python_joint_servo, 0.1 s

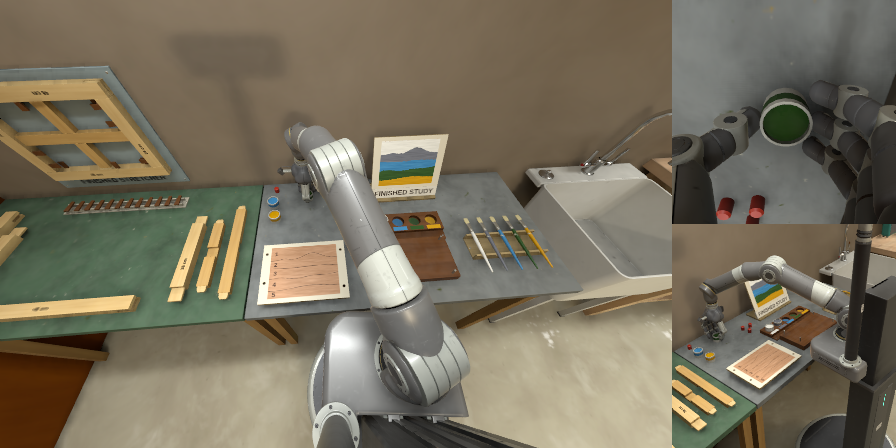R joints -29 59 -8 60 -12 72 -5, 710 300 38, 0 0 -100, 100 10 0, 44, tips 0 -33 175, 30 31 177, 0 34 178, -30 31 177. Torso joints 768. Base. Camera 13 158 777, 58 1 -81, 2 -100 0
arm.servo_j([-0.500, 1.032, -0.137, 1.045, -0.213, 1.261, -0.084])
arm.gripper.move(0.044)
arm.move_thumb(0.000, -0.033, 0.175)
arm.move_index(0.030, 0.031, 0.177)
arm.move_middle(0.000, 0.034, 0.178)
arm.move_ring(-0.030, 0.031, 0.177)
torso.move(0.768)
base.move(0.000, 0.000, 0.000)

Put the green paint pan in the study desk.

arm.servo_j([-0.502, 1.003, -0.140, 1.052, -0.223, 1.287, -0.093])
arm.gripper.move(0.029)
arm.move_thumb(0.000, -0.026, 0.174)
arm.move_index(0.030, 0.028, 0.177)
arm.move_middle(0.000, 0.027, 0.177)
arm.move_ring(-0.030, 0.028, 0.177)
